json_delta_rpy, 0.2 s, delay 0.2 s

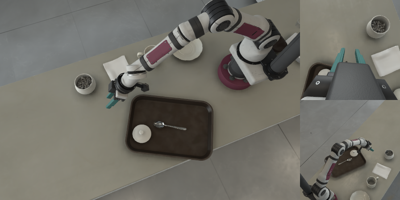R 589 -38 107, 48 -11 -87, -35 -94 -8, 32. Camera 563 330 967, -14 -34 -93, -93 37 0

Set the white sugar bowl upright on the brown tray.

{"arm": {"position": {"x": 21.7, "y": -37.5, "z": 0.1}, "rotation": {"roll": 1.2, "pitch": -0.5, "yaw": 1.9}}}
